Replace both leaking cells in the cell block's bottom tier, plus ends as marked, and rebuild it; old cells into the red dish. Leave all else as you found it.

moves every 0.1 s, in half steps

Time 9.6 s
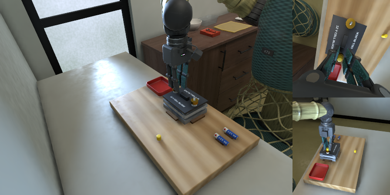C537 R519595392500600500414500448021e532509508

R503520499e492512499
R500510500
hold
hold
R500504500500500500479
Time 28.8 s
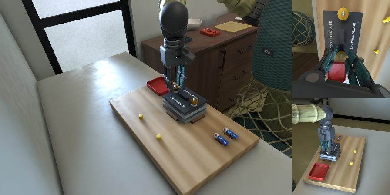C537 R517597395500600500402500481033e531509510

R501498498500610500500
R503500499500612500500e531456482
R501498498500614500500
R500500500500612500500e538452477
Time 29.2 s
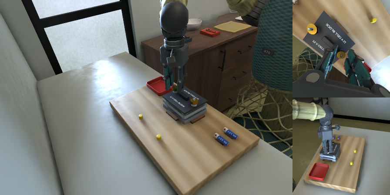C537 R516597395500600500420500561033e538499506

R500500500500614500500
R502500501500616500500e546450471
R503498499499620502500
R500498500500618500500e555452462
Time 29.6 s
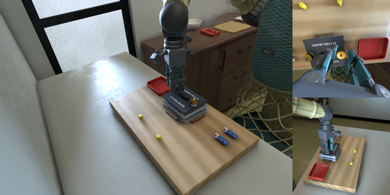C537 R517597395500600500496500600033e549488499

R500498500500618500500
R500500500500618500500e559458455
R501500498500618500500
R501500498500620500500e566462445
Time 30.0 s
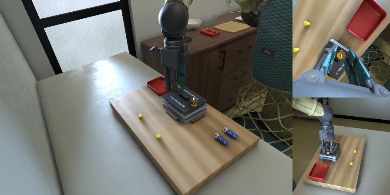C537 R516597395500600500575500566033e562479489

R502500501500618500500
R502502501500616500500e569472442
R500500500499582502500
R500500500500534500500
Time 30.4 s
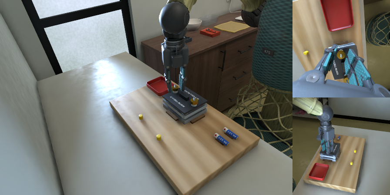C537 R516597395500600500600500502033e575473477

R499500502500508500500
hold
R501500498502498501467
hold
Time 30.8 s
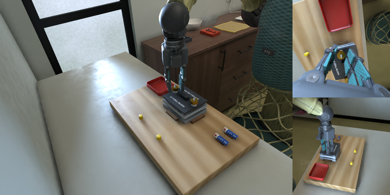C537 R516597395500600500600500501025e576473476

hold
hold
hold
R500500500500466500500e475506524
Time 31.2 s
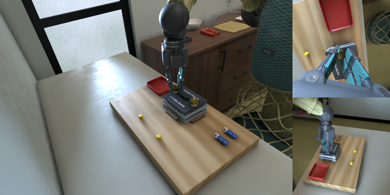C537 R516597395500600501600500504020e576473476

R500500500500420500500
R499500502498394499500e434524560
R499500502498390499500e431532562
R500500500500388500500
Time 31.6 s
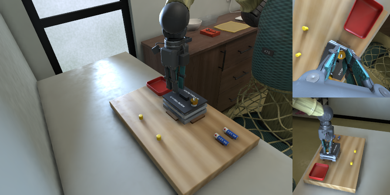C537 R516597395500600500569500572020e564478487

R500498500500386500500e432542554
R500498500501386498500
R500498500501390498500e437546548
R500498500500390500500
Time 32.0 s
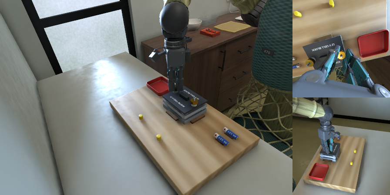C537 R517597395500600500491500600020e551487498

R500498500500388500500e447550539
R500498500500386500500
R500498500501388498500e454552533
R500498500500388500500
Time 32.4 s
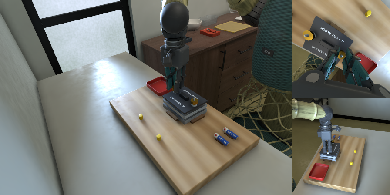C537 R517597395500600500419500559020e540497505

R500498500500388500500e460550525
R500498500500388500500
R500498500500388500500e466548519
R500498500500390500500
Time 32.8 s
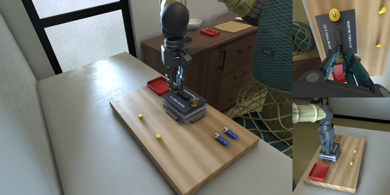C537 R517597395500600500402500479020e532508510

R500498500500392500500e472546515
R500498500502392501500
R500498500502394501500e477542510
R500498500500394500500
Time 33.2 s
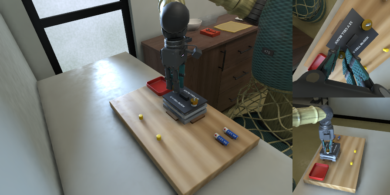C537 R517597395500600500447500415020e527517513

R500498500500394500500e482538508
R500498500500392500500
R500498500502392501500e484536507
R500498500502392501500
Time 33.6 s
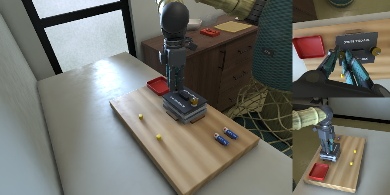C537 R517597395500600500525500403020e523525514

R500498500500394500500e486534503
R500498500500406500500
R500498500502446501500
hold
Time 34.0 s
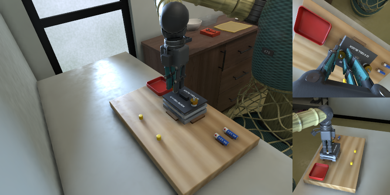C537 R517597395500600500571500430020e521530515

R500498500500498500500
hold
hold
R500500500500500500500
hold
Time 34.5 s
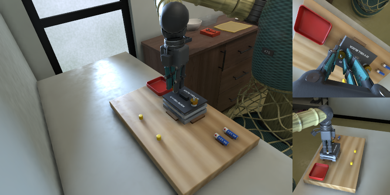C537 R517597395500600500572500431020e521530515

hold
hold
R500498500500518500513
R500498500500538500500
R500498500500566500500e508480497
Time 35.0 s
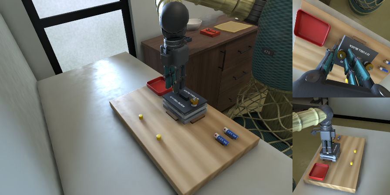C537 R517597395500600500562500422033e522529515

R502498501500590500500
R503498499500602500500e513468495
R503498499500606500500
R501500498498608499500e516466493
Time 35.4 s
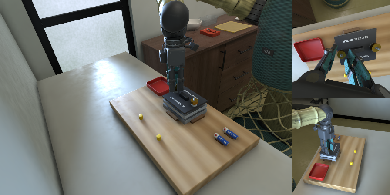C537 R517597395500600500495500400033e524522514

R500500500500610500500
R502500501500608500500e521462491
R500498500500608500500
R500500500498608499500e521462491
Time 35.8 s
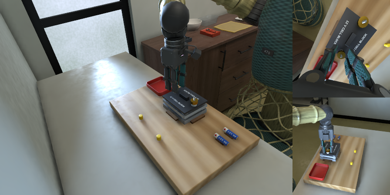C537 R517597395500600500424500435033e529513512

R500498500498608499500
R502500501500608500500e526458485
R501498498500610500500
R501500498500610500500e532456481
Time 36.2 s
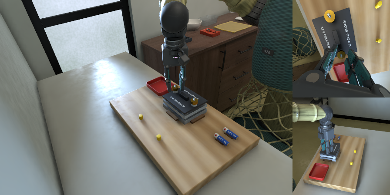C537 R517597395500600500401500511033e535504509

R500498500500614500500
R500498500500614500500e540454477
R502498501500614500500
R500500500500616500500e547452470
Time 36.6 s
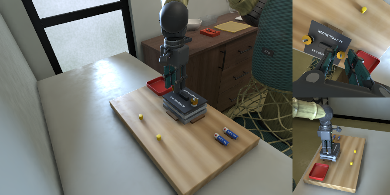C537 R516597395500600500444500583033e543494503

R500498500500618500500
R503500499500618500500e553452461
R501500498500618500500
R500500500500618500500e560456453
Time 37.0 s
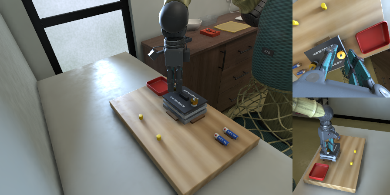C537 R516597395500600500529500596033e555483494

R500498500500618500500
R500498500500618500500e568462446
R500500500500618500500
R500504500500618500500e568474439
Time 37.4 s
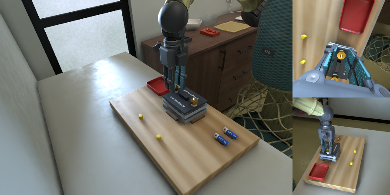C537 R516597395501600500593499538033e569475482

R500502500499584502500
R502500501499534502500
R499500502500506500500
R500500500
